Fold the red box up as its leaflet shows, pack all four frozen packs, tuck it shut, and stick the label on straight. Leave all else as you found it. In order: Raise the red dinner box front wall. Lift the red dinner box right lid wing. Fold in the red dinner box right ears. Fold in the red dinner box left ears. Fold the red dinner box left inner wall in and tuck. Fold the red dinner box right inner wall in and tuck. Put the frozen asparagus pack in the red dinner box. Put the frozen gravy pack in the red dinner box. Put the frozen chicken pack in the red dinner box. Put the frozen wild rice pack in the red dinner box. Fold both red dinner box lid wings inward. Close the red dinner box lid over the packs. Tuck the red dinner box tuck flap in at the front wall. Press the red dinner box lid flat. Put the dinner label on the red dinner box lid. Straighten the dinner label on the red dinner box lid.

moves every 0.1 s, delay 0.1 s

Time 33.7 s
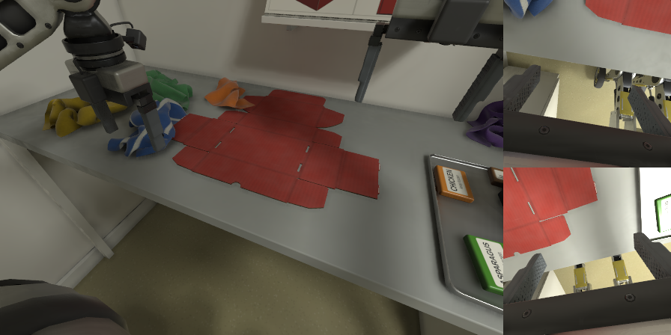C541 R551532324500600500589500455110e587506269 L445554336500600500589500455110e389530303 E527542

hold
R500498500 L500498500
R500494500e500494500 L500494500e500494500
R500488500e500488500 L500489500e500487499
R500483500e500483500 L500483500e500482500
R500479500e499480500 L500478500e501482501
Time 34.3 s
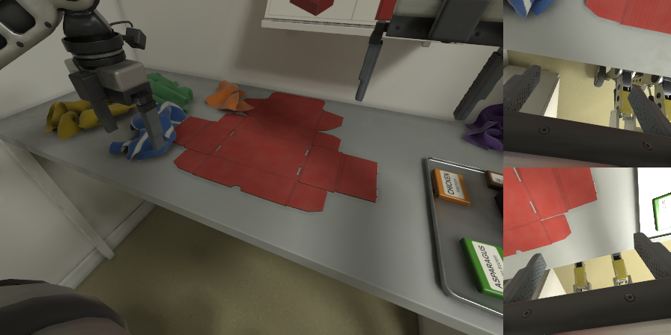C541 R551532324500600500589500455110e587506269 L445553336500600500589500455110e389530303 E527542

R500476500e498478500 L500475500e501479502
R500479500e499480500 L500479500e500480501
R500482500e500482500 L500482500e500482500
R500483500e501483500 L500484500e500483500
R500481500e501481500 L500481500e500481500
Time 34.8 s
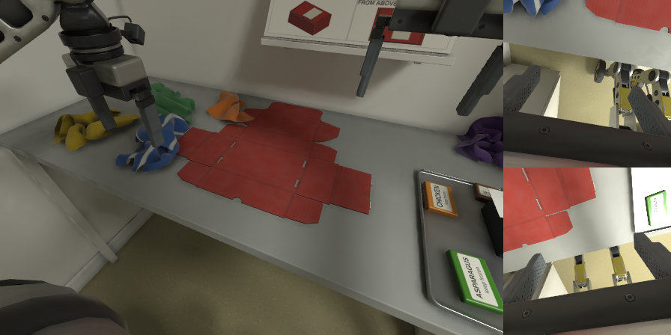C541 R551530324500600500589500455110e586505269 L445552336500600500589500455110e389530303 E527542

R500478500e500478500 L500478500e500478500
R500480500e500479500 L500479500e500479500
R500481500e500481500 L500481500e500480500
R500482500e500481500 L500482500e500481500
R500481500e500481500 L500481500e500481500
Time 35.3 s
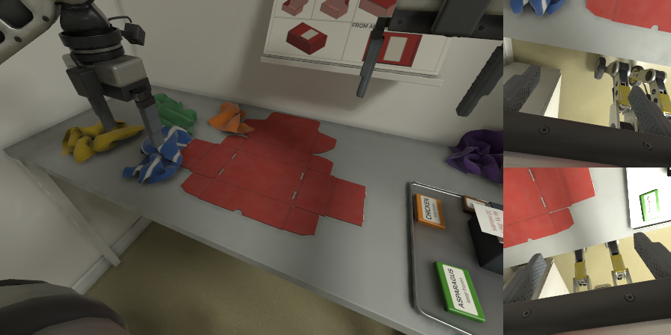C541 R550530324500600500589500455110e586505269 L445552336500600500589500455110e389530303 E527542

R500480500e500481500 L500480500e500481500
R500480500e500481500 L500481500e500481500
R500482500e500481500 L500482500e500482500
R500482500e500482500 L500482500e500482500
R500483500e501483500 L500483500e500482500
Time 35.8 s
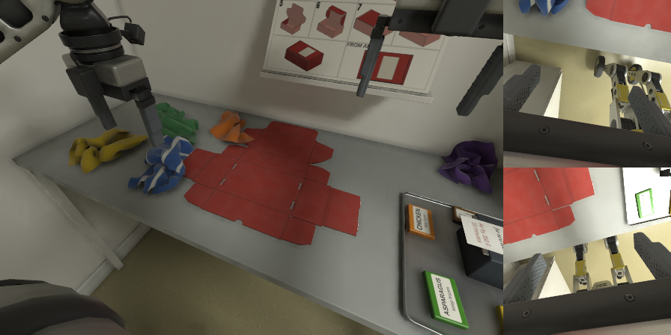C541 R551530324500600500589500455110e586506269 L445552336500600500589500455110e389531303 E527542

R500482500e501482500 L500482500e500482500
R500484500e501482500 L500484500e500482499
R500488500e502485500 L500488500e498482498
R500494500 L500494500e499489498
L500498500
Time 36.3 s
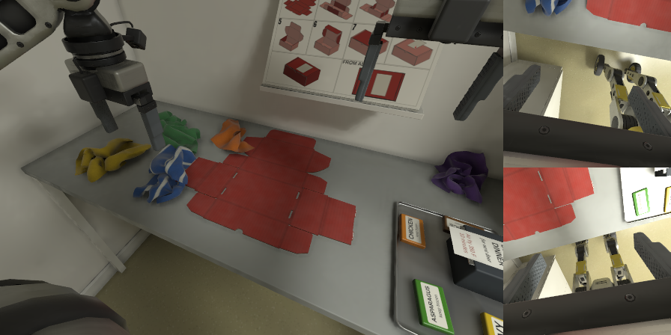C541 R550533324500600500589500455110e587507269 L445554336500600500589500455110e389530303 E527542

hold
hold
hold
hold
R499500500
R497501501500500502500
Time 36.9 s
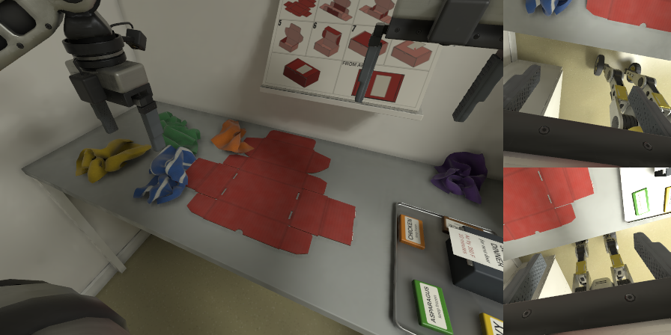C541 R551532324500600500589500455110e587507269 L445554336500600500589500455110e389530302 E527542

R494502501501501504500
R490502501501502507500
R486503502501503509500e503503499
R482504502501505512500e505504498
R478502502501506515500e506506498
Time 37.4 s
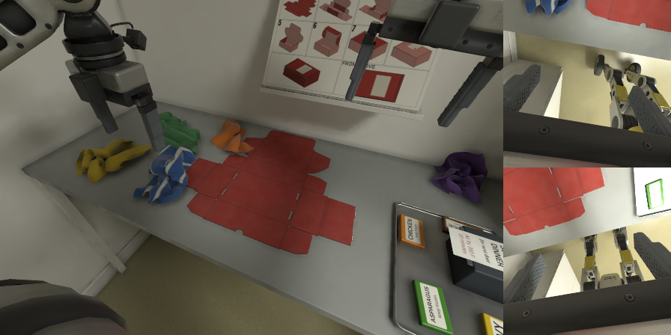C541 R545534325488599502587511451110e588509269 L445554336500600500589500455110e389530302 E527542

R474501501501507518500e508510498
R471498501500508521500e508511498
R468494500498509524500e509511496
R466489499496511526500e509513496
R466484497493512529500e510516496
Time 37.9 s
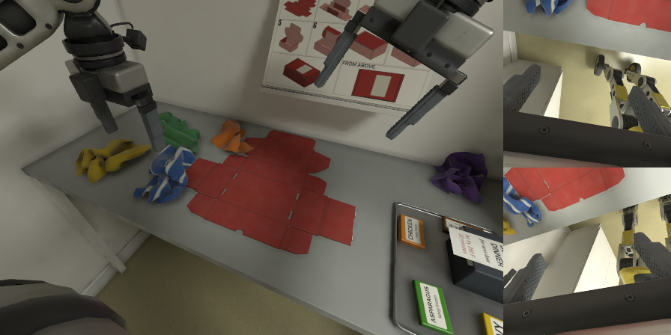C541 R529532325452587505568541439110e593514267 L445554336500600500589500455110e389530303 E527542

R467478497490514532500e511517495
R470471497487515533500e511517494
R475464497484515535500e512518492
R481459498480515537500e513519490
R489455501476515539500e512520490
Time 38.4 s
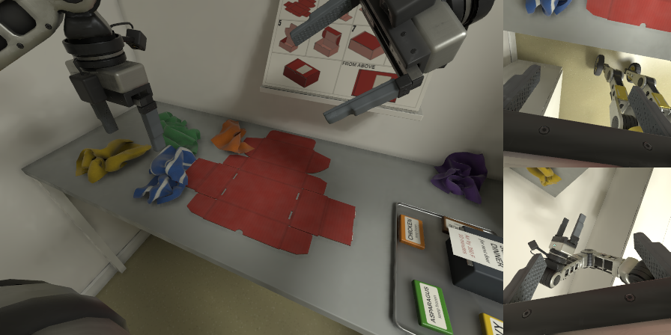C541 R513517324411545508516549414110e599524264 L445554336500600500589500455110e389530302 E527542

R499451504473515540500e511521490
R509451507469513541500e510522490
R520454511466511542500e511522487
R530460515463510543500e510522487
R539467519461508543500e510522485
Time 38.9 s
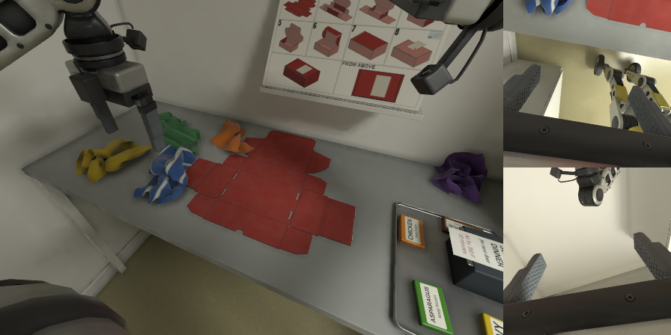C541 R517491328406481527476486404110e605535258 L445554336500600500589500455110e389530302 E527542

R546478522459507544500e509520485
R551491524458505545500
R553504525458504545500
R553518524458503544500
R550532521458503544500
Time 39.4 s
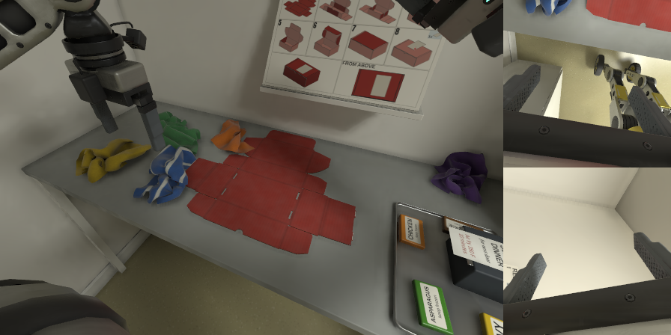C541 R546487342447453571521412458110e610545248 L445554336500600500589500455110e389530303 E527542

R546544517458504543500
R540555511458504542500
R533563503458504540500
R526568495459506538500
R520571488461508534500
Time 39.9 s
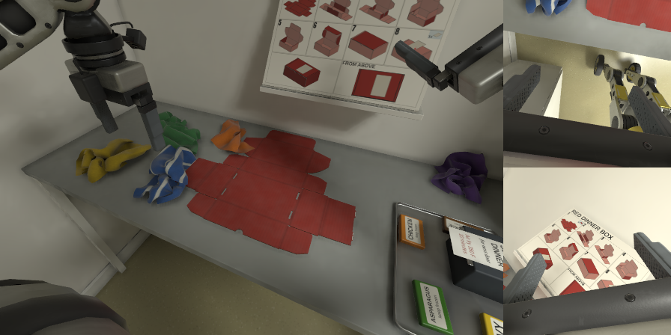C541 R566514346475489596578439513110e613554237 L445554336500600500589500455110e389530303 E527542

R517572483462510528500e505504483
R517570478464513522500e506498485
R516566472465515518500e505497488
R515561467467516515500e505498488
R515555463469516513500e504497489
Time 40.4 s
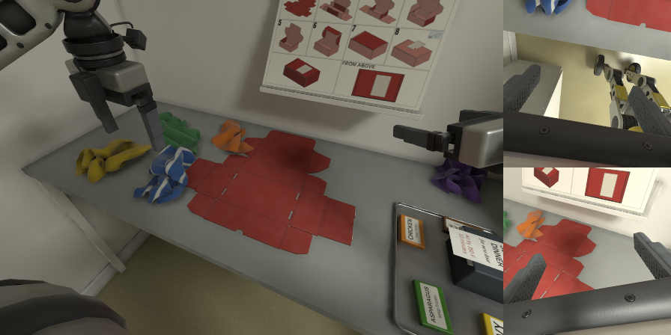C541 R575552334490548587599495514110e616554229 L445554336500600500589500455110e389530303 E527542

R514549460471516510500e504498489
R512543458473516508500e503498491
R511536458475516506500
R510530459478514504500
R509524461480513503500
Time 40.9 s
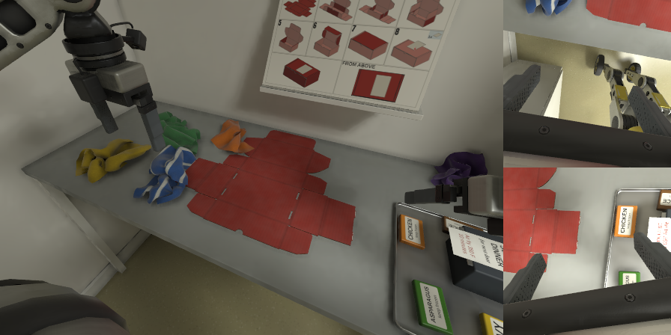C541 R582576311501584554598511481110e618554223 L445554336500600500589500455110e389530302 E527542

R507519464482512502500
R507515469485510500500
R506512473487509500500
R505509477489507500500
R504506482492505499500
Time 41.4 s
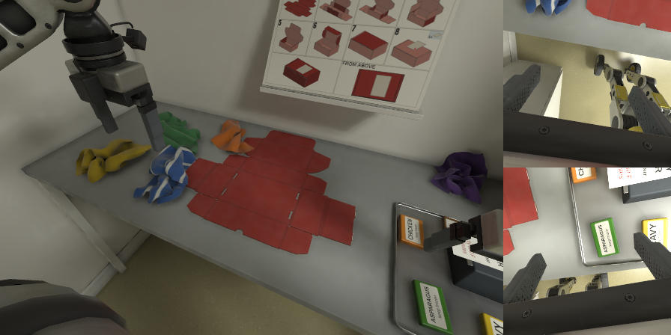C541 R586585293507596526591504459110e618553219 L445554336500600500589500455110e389530303 E527542

R502503487494504499500
R501502493496503500500
R501501498
hold
hold
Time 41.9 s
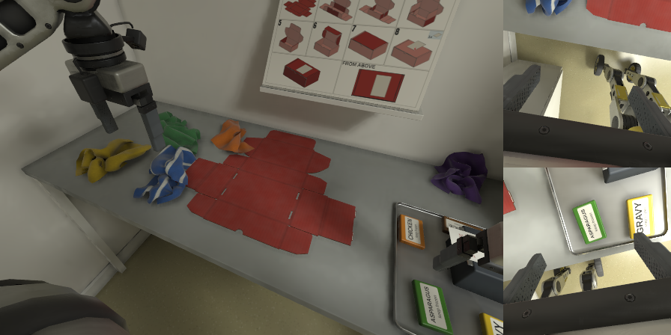C541 R587587288509598518589500454110e618553219 L445554336500600500589500455110e389530302 E527542

L518518507502499500500
L536536514504497500500
R500500501 L544542513506498499500
L545540509507499498500e524521520
L547538503507500497500e526519519
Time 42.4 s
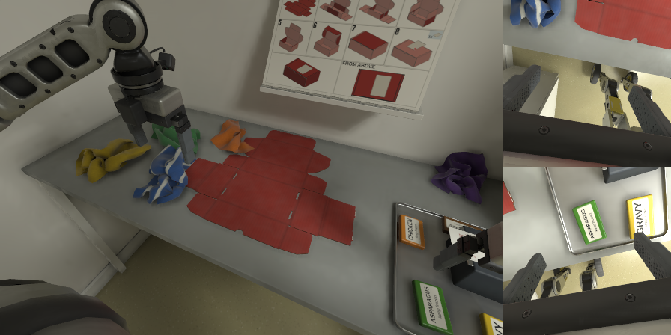C541 R587587288509598518589500455110e618553219 L460568341501600506590502457110e398540312 E527542

L550536500507501496500e526522517
L552533495507502495500
L549529491506502494500
L530517493504502495500
L510505497502501498500
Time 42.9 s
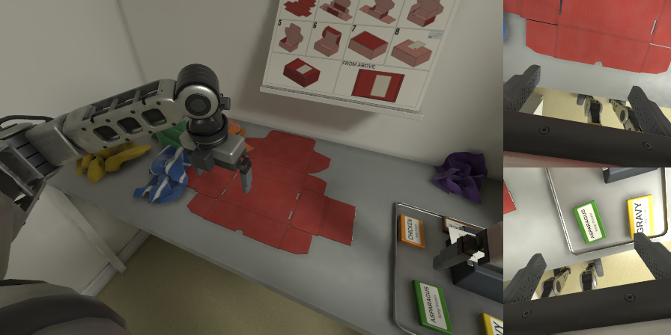C541 R587587288509598518589500455110e618553219 L486586339508598517589500455110e412552319 E527542

hold
hold
hold
hold
B500500504
B500500517
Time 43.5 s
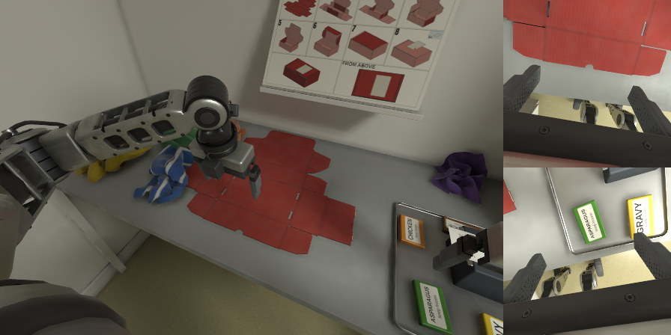C541 R587587288509598518589500455110e618553219 L487587339509598519589500455110e412552319 E527542

B500500534
B500500549
R499500501 L499500501 B500500559
L499500500 B500500563
L499500500 B500500561
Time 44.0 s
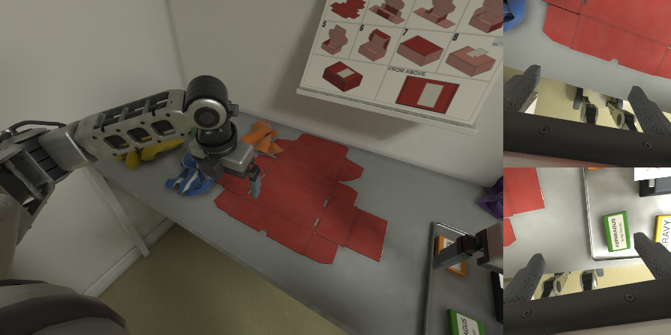C541 R587587288509598518589500455110e618553219 L486587339509598519589500455110e412552319 E527542

B500500553
B500500540
B500500524
L501500500
R501500499 L502500500 B500500501
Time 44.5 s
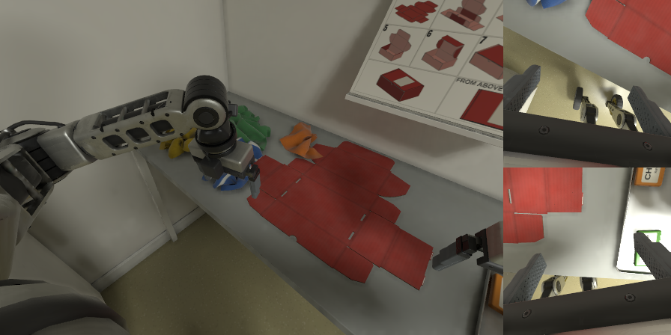C541 R587587288509598518589500454110e618553219 L486587339510598519589500455110e412552319 E527542

B500500501
B500500504
B500500506
B500500507
B500500508
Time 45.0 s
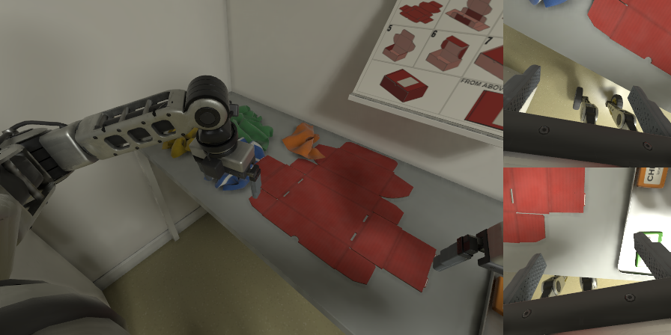C541 R587587288509598518589500455110e618553219 L487587339509598519589500455110e412552319 E527542

B500500510
B500500511
B500500512
B500500513
B500500515
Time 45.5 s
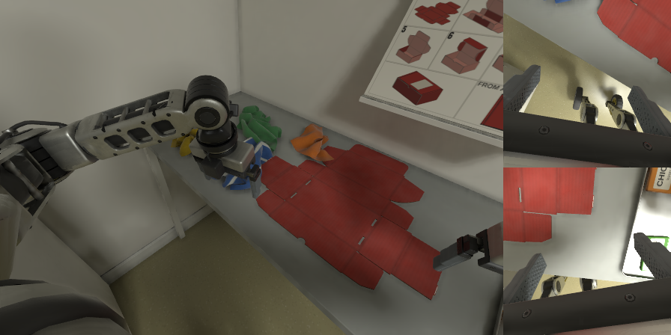C541 R587587288509598518589500455110e618553219 L487587339509598519589500455110e412552319 E527542

B500500515
B500500516
B500500516
B500500517
B500500517
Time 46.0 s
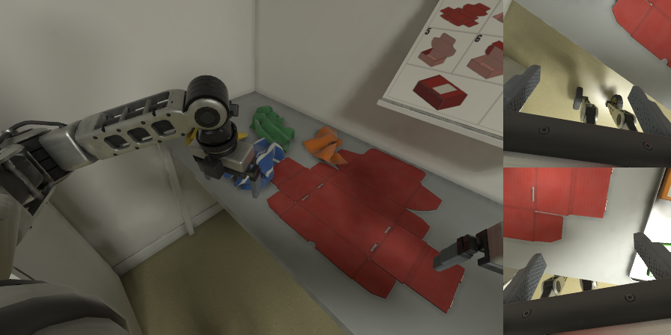C541 R587587288509598518589500455110e618553219 L487587339509598519589500455110e412552319 E527542

B500500517
B500500517
B500500517
B500500517
B500500517
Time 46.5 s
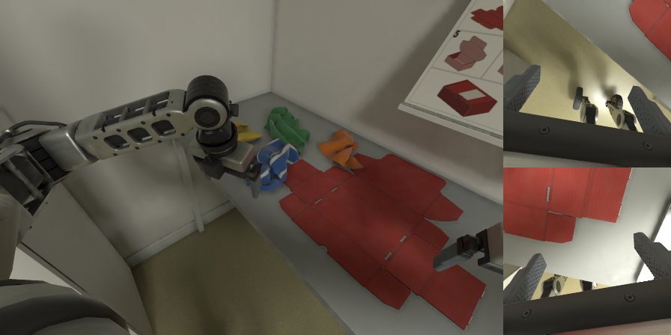C541 R587587288509598518589500455110e618553219 L487587339509598519589500455110e412552319 E527542

B500500517
B500500516
B500500515
B500500514
B500500513
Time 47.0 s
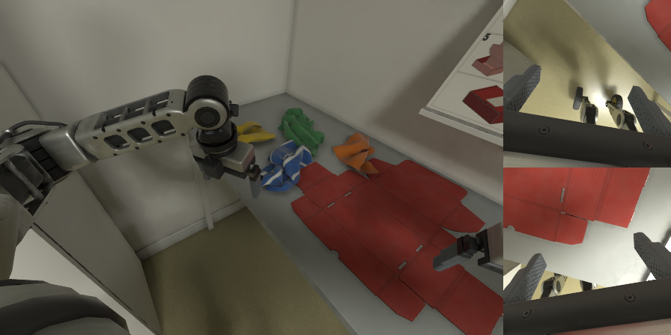C541 R587587288509598518589500455110e618553219 L487587339509598519589500455110e412552319 E527542

B500500512
B500500511
B500500510
B500500509
B500500508
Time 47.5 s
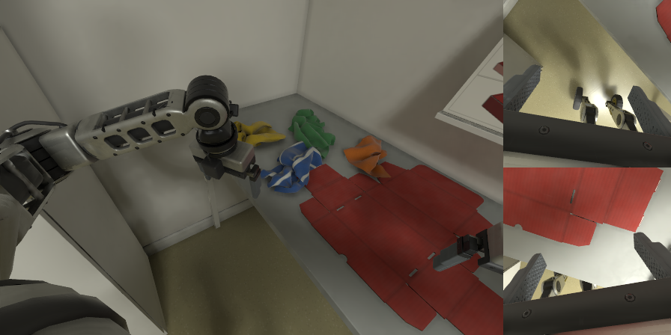C541 R587587288509598518589500455110e618553219 L487587339509598519589500455110e412552319 E527542

B500500506
B500500504
B500500503
hold
hold
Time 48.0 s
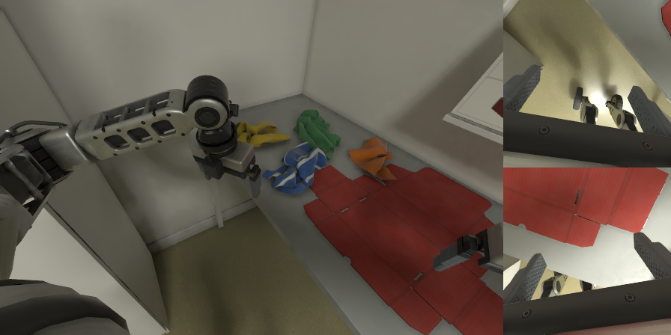C541 R587587288509598518589500455110e618553219 L487587339509598519589500455110e412552319 E527542

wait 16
B506500500
B519500500
B535500500
B547500500
B552500500
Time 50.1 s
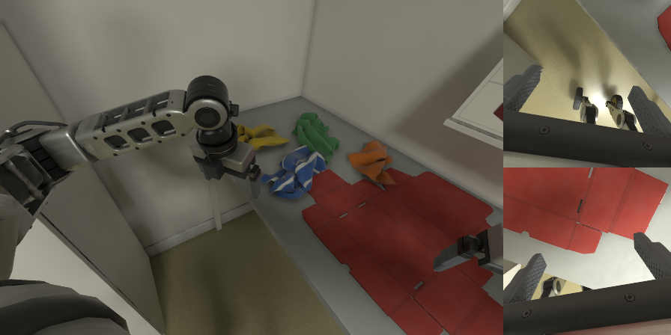C541 R587587288509598519589500455110e620553222 L487586339510598519589500455110e414552322 E527542

B549500500
B540500500
B526500500
B510500499
B500500490
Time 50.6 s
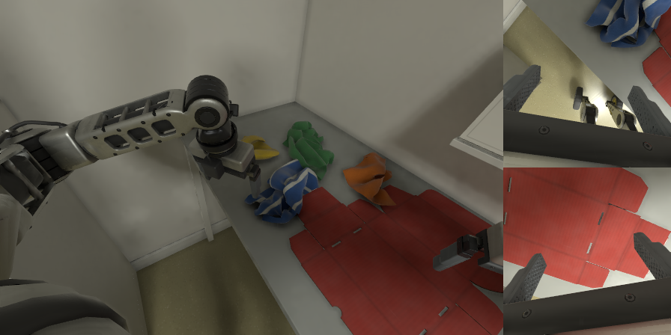C541 R587587288509598518589500455110e618553218 L486587339509598518589500455110e412552319 E527542

B498500475
R501500499 L501500500 B499500460
B500500447
L501500500 B500500437
R500500499 B501500433
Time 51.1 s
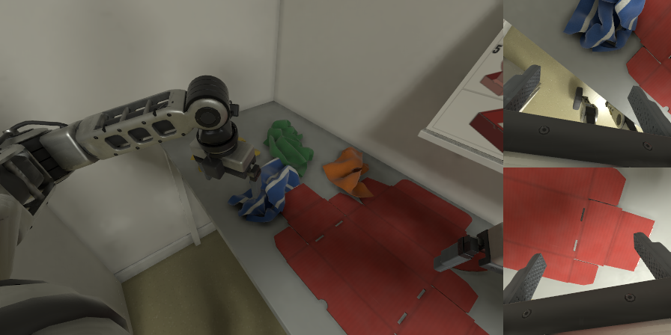C541 R587587288509598518589500454110e618553215 L487587339509598518589500455110e415552321 E527542

B501500433
B500500437
B500500445
B500500457
B500500471
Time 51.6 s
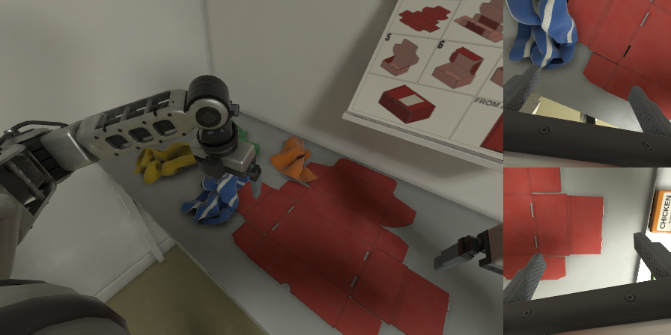C541 R587587288509598519589500455110e618553217 L487587339509598519589500455110e414552321 E527542

R499500501 B500500487
L499500500
hold
R500500501 L499500500
hold
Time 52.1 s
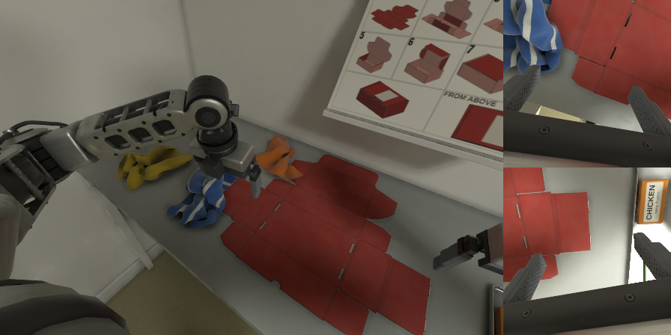C541 R587587288509598518589500455110e618553219 L487587339509598519589500455110e413552319 E527542

hold
E499500
E483505
E456514
E429522
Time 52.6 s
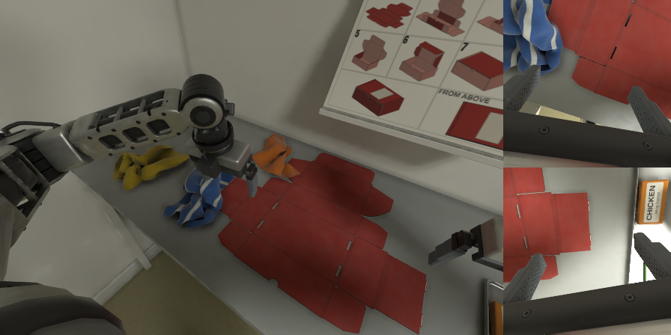C542 R583587294508598519592500461110e619552227 L479586338508598519592500461110e407552314 E524543

E418526
E430522
E457514
hold
hold
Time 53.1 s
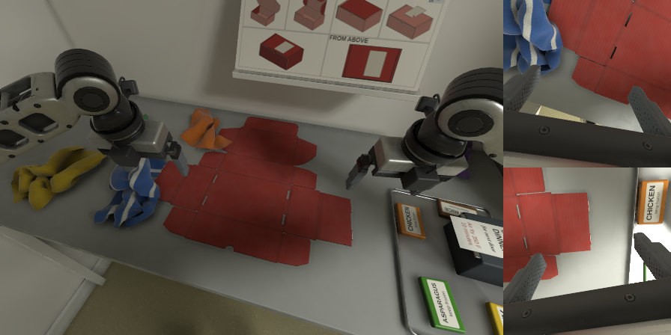C548 R559585320502598521600500492110e614551268 L447584329502598521600500492110e386550282 E505549

hold
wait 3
E499494
E495474
E490446
E487427
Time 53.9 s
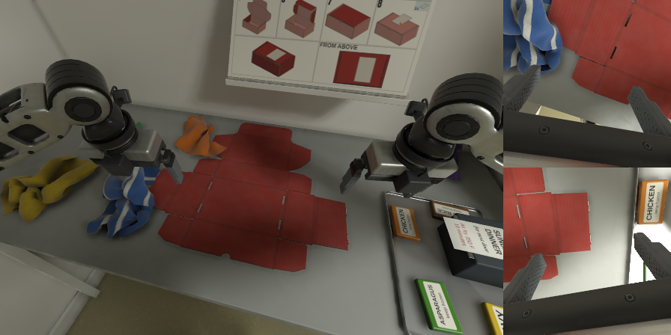C543 R557586320501598521600500494110e613552269 L444586326501598521600500494110e384551278 E504543

E488428
E492451
hold
hold
hold
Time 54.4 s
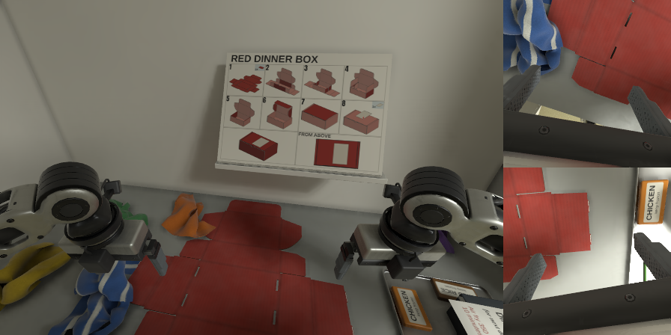C528 R553591319500598521600500498110e612557271 L441591320500598521600500498110e383556270 E501529

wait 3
E501502
E507519
E517545
E525569
E527575
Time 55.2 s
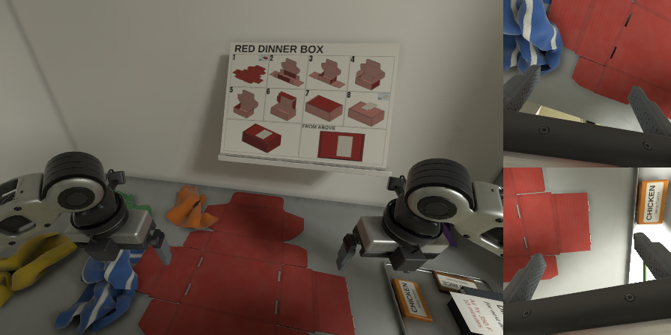C537 R558588317501598521600500493110e614554266 L446588325501598521600500493110e385553278 E504537

E521557
hold
hold
hold
hold
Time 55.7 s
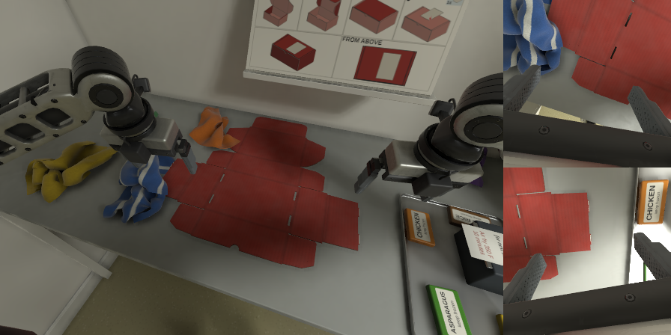C548 R564585316503598520599500486110e616551260 L453584331503598521599500486110e389550289 E509549

hold
hold
R474502495502501501500 L488508507495485497494
R449505491505502502500 L475515514491469494488
R441508493506503503500e474511531 L470518517489464493500
R444509496506503503500e472509531 L471517516489464493494
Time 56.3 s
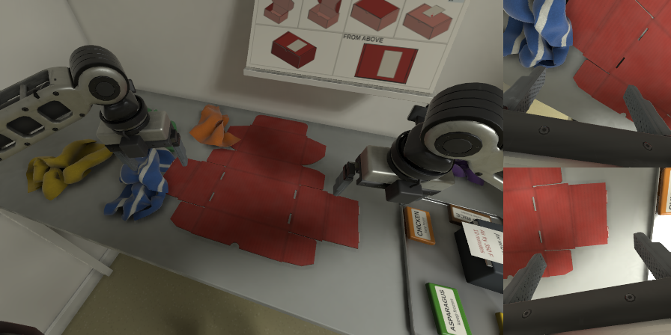C548 R547587313501597526598504483110e609555269 L444590336504599511597493523098e387550286 E509549

R448511499506502503500e467515528 L472517516489464494500
R449513501506502503500e463518525 L472518516490464494494
R451514505506502503500 L473517517490464493500
R453515508506502503500 L473517517490464493494
R454516510505502503500 L474517517490465493500
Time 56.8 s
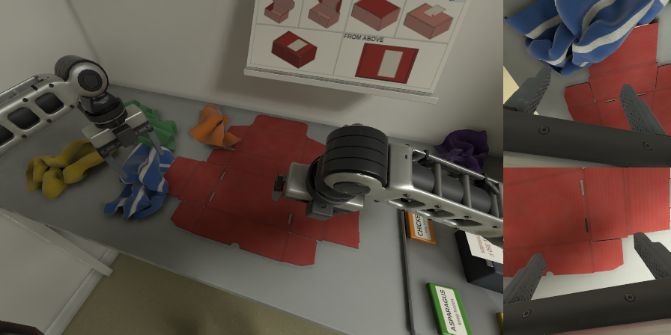C548 R519594314498593537597511479110e588564282 L429599345516599496558494581080e386552284 E509549

R456517512505502503492 L476516516490467494500
R458519515503502504500 L485509510494480497500
R460520516499501505483e469507507 L495503503498494499500
R462523519495499506500e472504506
R464527524493499507484
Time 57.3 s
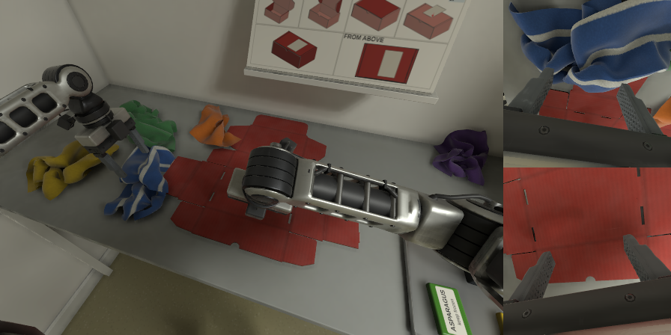C548 R496605323492592537596518477086e569569287 L422604350524597492530500595080e388554285 E509549

R467530529491499507500
R472530529491498507500
R484526519495499505500
R496522508
R501519503 L500499500
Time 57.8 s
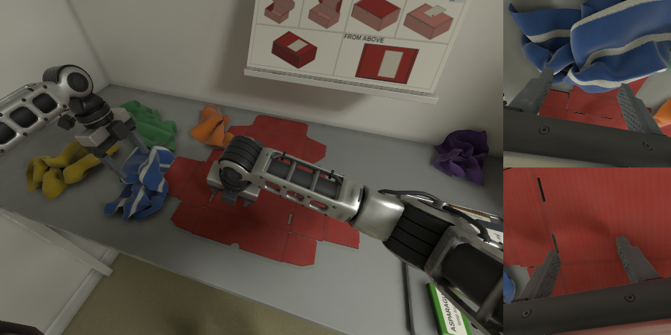C548 R484620334483595527594523475070e558572287 L422604350523597492530500595080e388554285 E509549

R501517502
R501511501
hold
hold
hold
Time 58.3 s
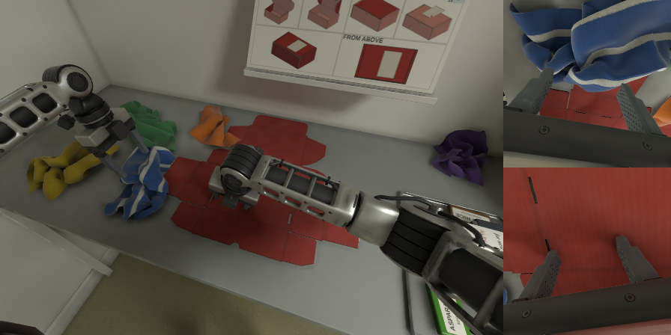C548 R484623334484595527594523476070e557573287 L422604350523597493530500595080e388554285 E509549

R501510501 L501515501500499500500
R501512501 L502530502
L501536502
L501535502
L501533501
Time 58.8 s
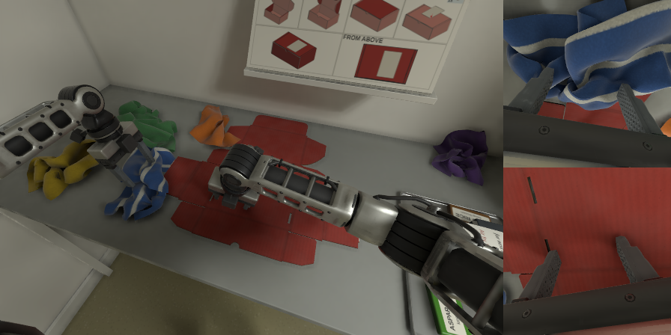C548 R484623334485595527594522476070e557573287 L423617350523597493530500595080e390559285 E509549

L500528501
L499517501
L500506501
L500503500500500501500
L500503501500500501490
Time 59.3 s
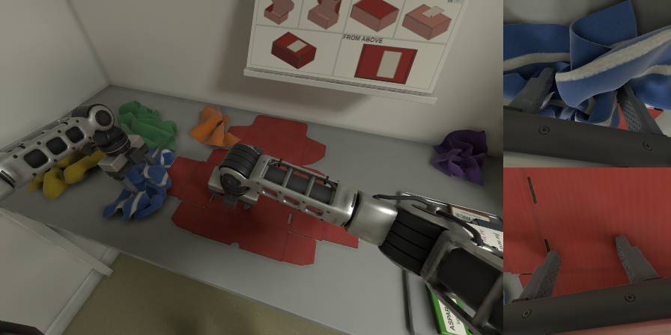C548 R484623335485595527594522476070e556573287 L423625351523597494530499596080e392561285 E509549

L500503501499500500490
L500502500499500500490
L500502500499500500490
L500502500499500500490
L500502500499499500495
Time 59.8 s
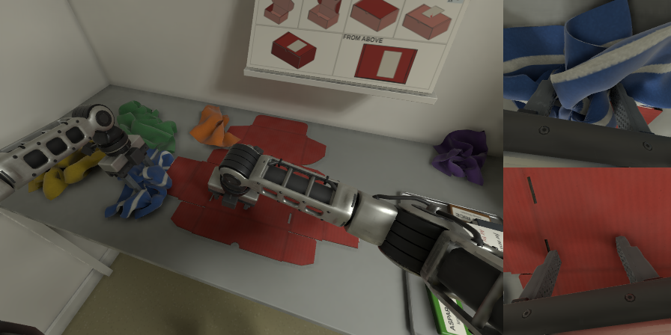C548 R484623334485595527594522476070e556573287 L423625351523597494530499595059e392561285 E509549

hold
hold
L499503500499500500490
L499503500499500500490
L500502500499500501490
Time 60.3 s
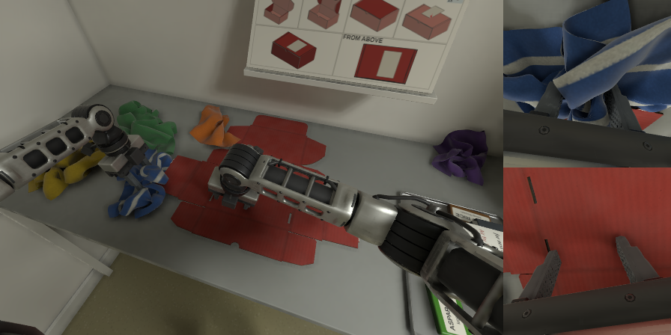C548 R484623335485595527594522476070e556573287 L423625351523597494529499596046e392562285 E509549

L500502500499500501490
L500503500499500500496
hold
hold
hold
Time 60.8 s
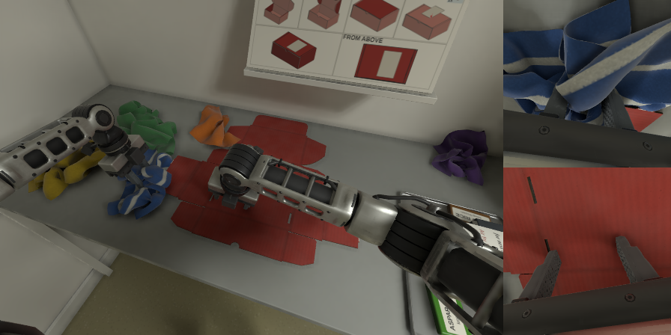C548 R484623334485595527594522476070e556573287 L423625351523597494529499596035e392561285 E509549

L500503499499500500490
L500503499499500500490
L500503499499500500490
L500503500499500500490
L500503500499500500490
